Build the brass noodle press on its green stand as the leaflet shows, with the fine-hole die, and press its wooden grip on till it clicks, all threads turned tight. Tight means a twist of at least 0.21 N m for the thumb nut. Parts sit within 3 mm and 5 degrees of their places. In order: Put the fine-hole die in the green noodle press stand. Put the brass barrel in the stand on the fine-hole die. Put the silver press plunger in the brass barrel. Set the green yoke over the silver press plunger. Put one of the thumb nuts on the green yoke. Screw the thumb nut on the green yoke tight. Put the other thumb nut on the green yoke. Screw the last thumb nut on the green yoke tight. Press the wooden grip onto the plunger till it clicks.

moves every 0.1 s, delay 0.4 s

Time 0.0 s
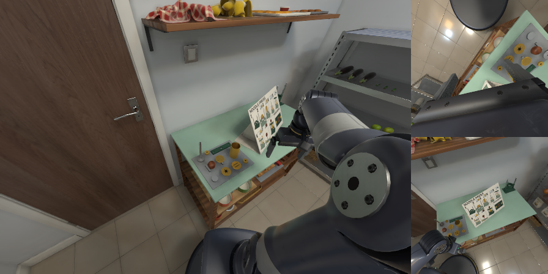C544 R573608332500600499401500510110e539527259 E506544

hold
R500498500
R500494500e500494500
R500488500e500487500
R501482499e500481500
R501478499e500479500
R500473500e499478499
R500474500e500479499
R500478500e500480500
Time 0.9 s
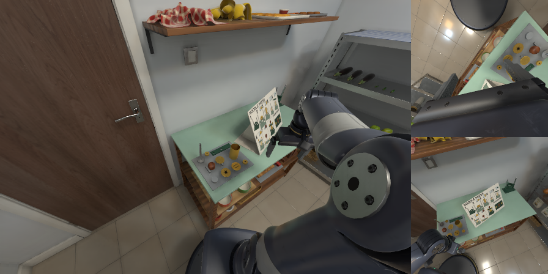C544 R573608332500600499401500510110e539528259 E506544

R500479500e500480500
R500481500e500480500
R500481499e500480500
R501479499e500479500
R501478500e500479500
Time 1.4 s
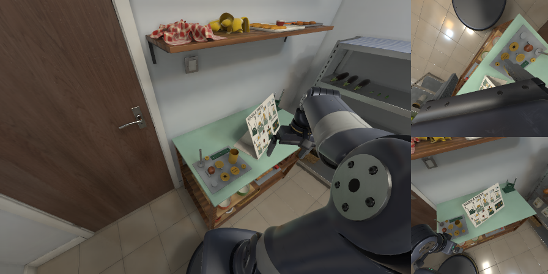C544 R573606332500600499401500510110e539529258 E506544

R500479500e500479500
R500481500e500480500
R500481500e500480500
R500480500e500479500
R500480499e500479500
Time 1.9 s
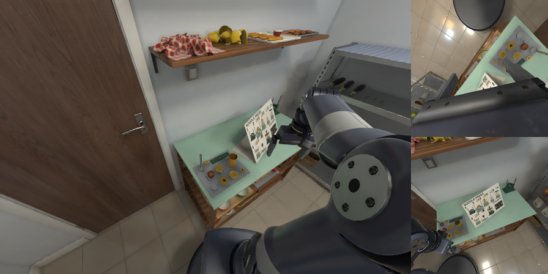C544 R574606332500600499401500510110e539529258 E506544

R501479499e500479500
R501480500e500479500
R500485500e501480502
R500492500e501486501
hold
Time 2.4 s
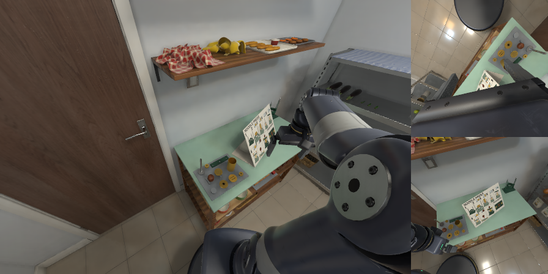C544 R573607332500600499401500510110e539529258 E506544

hold
hold
hold
hold
B500499501
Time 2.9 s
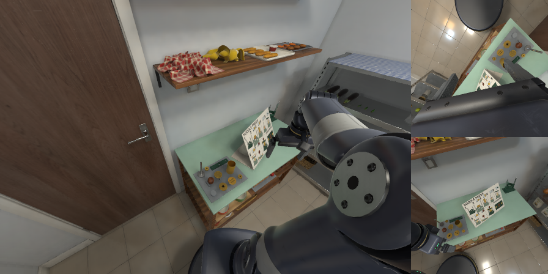C544 R573609332500600499401500510110e539527259 E506544

B501495503
B504490506
B506483509
B508477513
B510471517
B512466520
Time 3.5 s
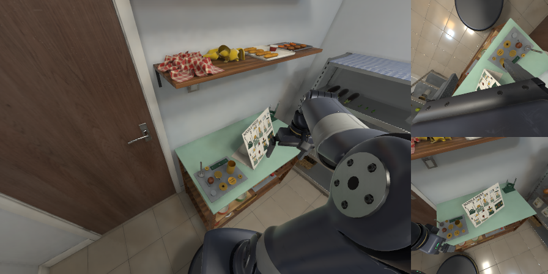C544 R574608332500600499401500510110e539527259 E506544

B514460523
B515455526
B517450529
B519447531
B521442534
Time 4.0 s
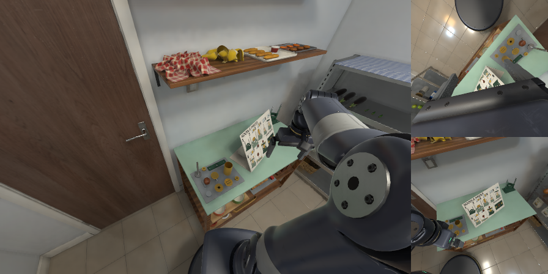C544 R574608332500600500401500510110e539527259 E506544

B522439535
B523435537
B523435538
B524434539
B525432539
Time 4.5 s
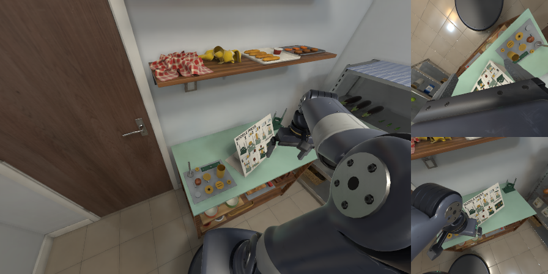C544 R574608332500600499401500510110e539527259 E506544

B526430540
B526430541
B525431541
B524434539
B524434538
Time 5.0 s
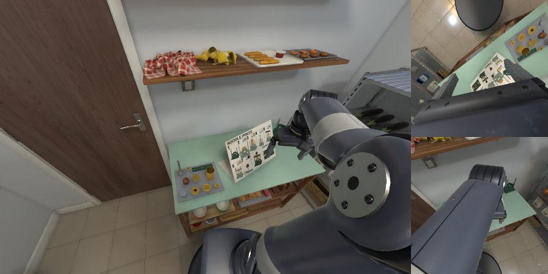C544 R574608332500600500401500510110e539527259 E506544

B523437536
B522440535
B520443533
B519447531
B517452528
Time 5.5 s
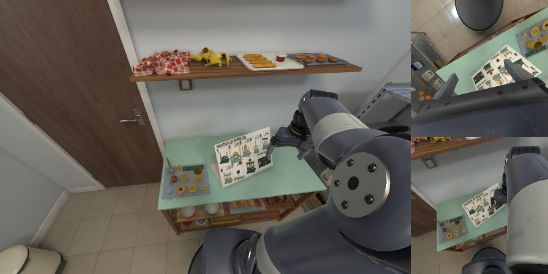C544 R573608332500600499401500510110e539527259 E506544

B515456526
B513462522
B511468519
B509473516
B507478512
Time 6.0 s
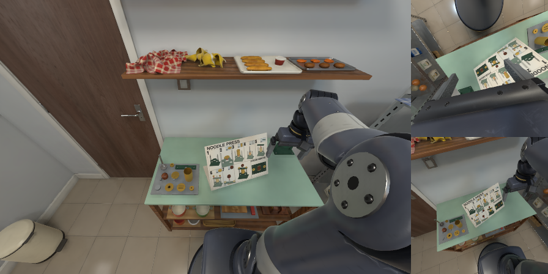C544 R573608332500600499401500510110e539527259 E506544

B506485508
B504491505
hold
hold
hold
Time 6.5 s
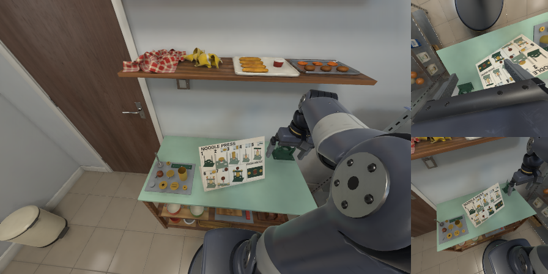C544 R573609332500600499401500510110e539527259 E506544

E494508
E483522
E475533
E479529
hold
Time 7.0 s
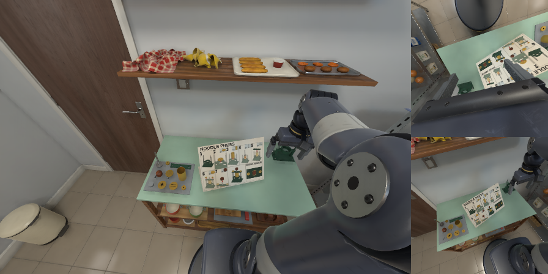C544 R573608332500600499401500510110e539527259 E506544

hold
hold
hold
hold
hold
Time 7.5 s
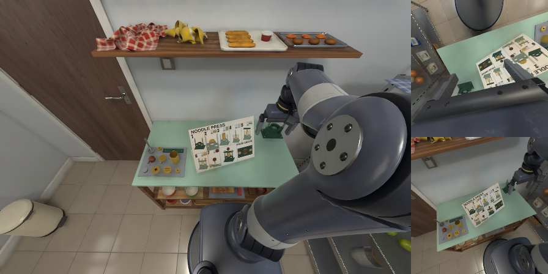C551 R564606341500600499400500501110e536525264 E500551

R490504502500502500500
R478509504500504500465
R465514507500506500500
R457517508500508500500
R453519509500508501500
R452520509500509501500
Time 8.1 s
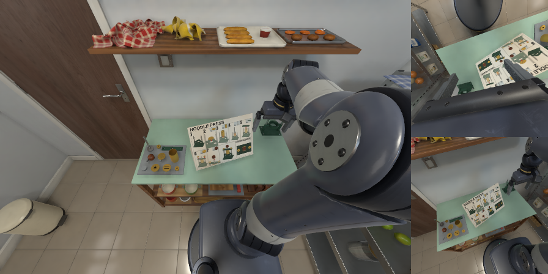C552 R560607342500600499400500503109e536525264 E500552

R452520510500509501500
R450520510500509501500
R450520509500509501500
R451520509501509501500
R451520510501509501500
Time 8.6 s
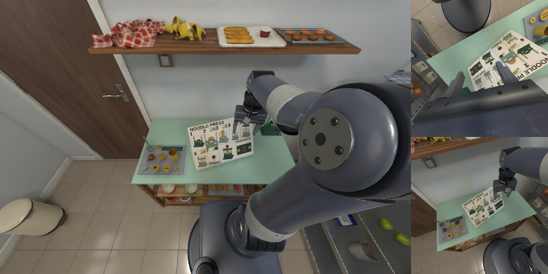C552 R537617347501600499402501518075e535525268 E500552

R452520510500509501500
R451520510500509501500
R452520509500509501500
R452519509500509501500
R450520510500509501500
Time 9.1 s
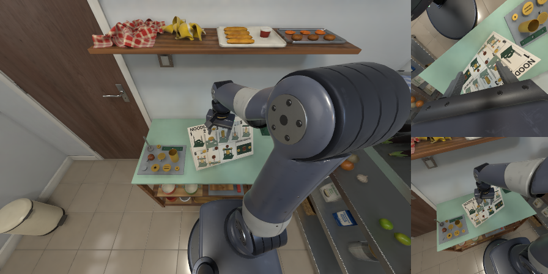C552 R510628352501600500406501534075e530527280 E500552

R452519510500508501500
R452520510501509500500
R452519510501509500500
R451519509500509501500
R451520510500509501500
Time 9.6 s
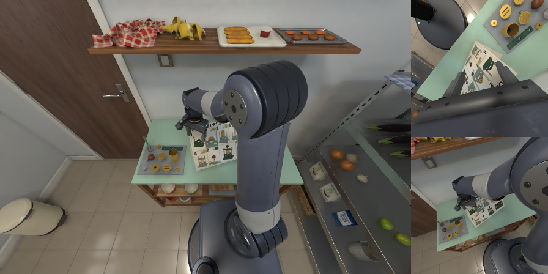C552 R483639358500600499413501549075e518533294 E500552

R453520510500509501500
R453519509500508501500
R452519509501509501500
R452521509501510501500
R455523509500511501500
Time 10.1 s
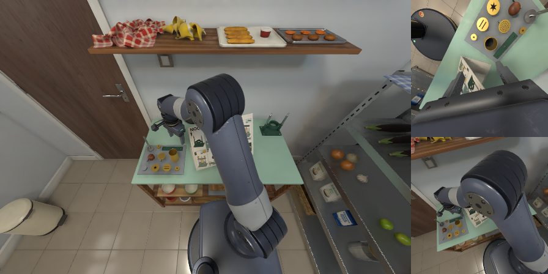C552 R457650363501600499423501563075e501544306 E500552

R460530508500509501500
R467537507501505501500
R478544505501502500500
R487549503
R495545501
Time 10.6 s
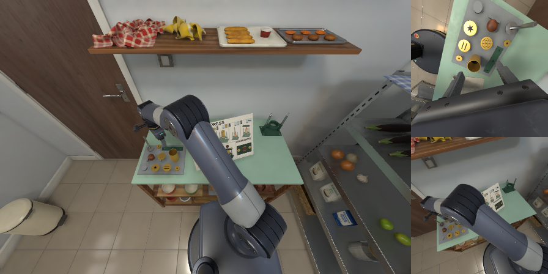C552 R431662368500600499435501576075e485562314 E500552

R499538500500500501500
R501526500
R502518499
R501510499
R501506499
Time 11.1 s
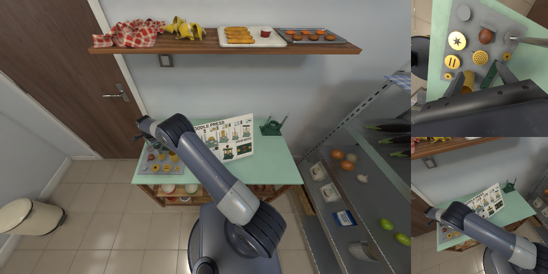C552 R422686370501600500438501578075e474582319 E500552

R501502500
hold
R501499499
hold
hold
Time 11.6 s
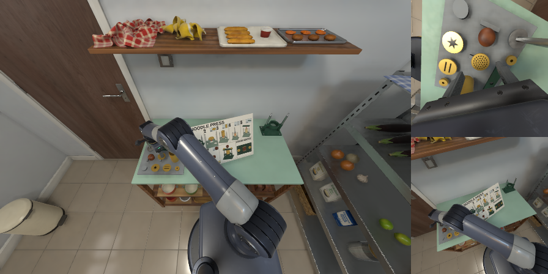C552 R422694370500600500438501578075e473588321 E500552

hold
R501498499
R502498499
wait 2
R501499499
hold
R501504499500500500494
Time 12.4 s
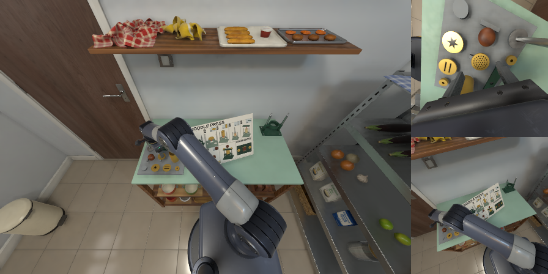C552 R422694370500600500438500578075e473588321 E500552

R500513500
R500521501
R500523501
R501520500
R501515500
R501509500
R501506499
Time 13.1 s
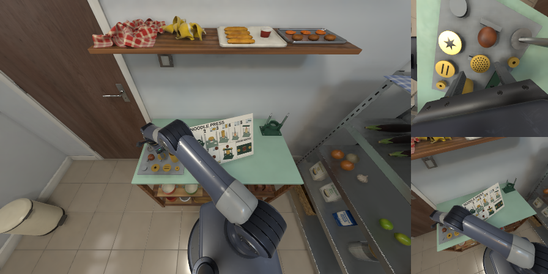C552 R422699371500600499438501578069e472592322 E500552

R501503499
hold
hold
R501498499500500500460
R501499499500500500460
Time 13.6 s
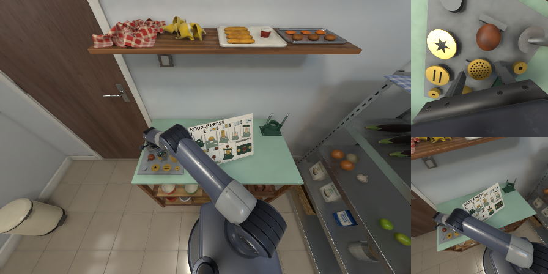C552 R422707371500600500438501578069e471598323 E500552

R500499499500500500460
R500499499500500500460
R501499499501500500490
R501499499501500500490
R501499499500500500490
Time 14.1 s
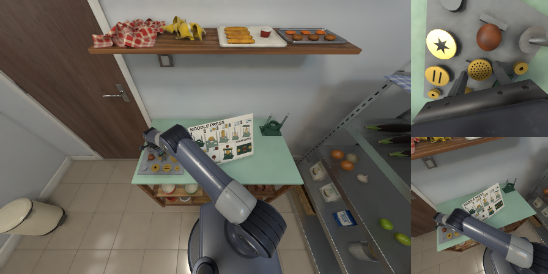C552 R422708371500600500438501578055e471598323 E500552

hold
R501499500
hold
hold
hold
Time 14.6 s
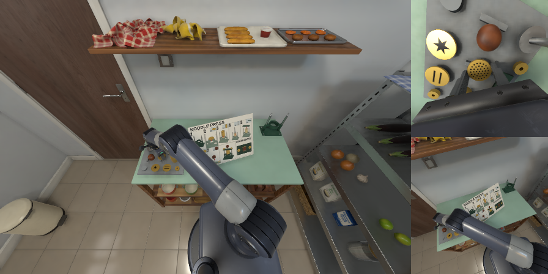C552 R422707371501600500438500578053e471598323 E500552

R501488499
R501474499
R500460499
R501452499
R501447499
R501446499
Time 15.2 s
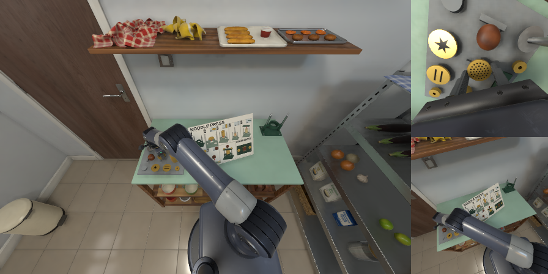C552 R422704371500600500438500578053e471597323 E500552

R501445499
R501445500
R504446501
R508447504
R519455511500503500500
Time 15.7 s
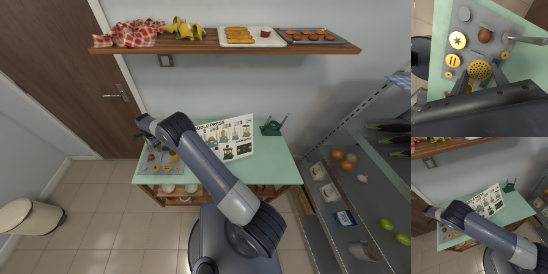C552 R422678371500600500438500578053e475580319 E500552

R530465518500506500500
R540479524500509500500
R544491527500510500500
R545499528500510500500
R546500528500510500500
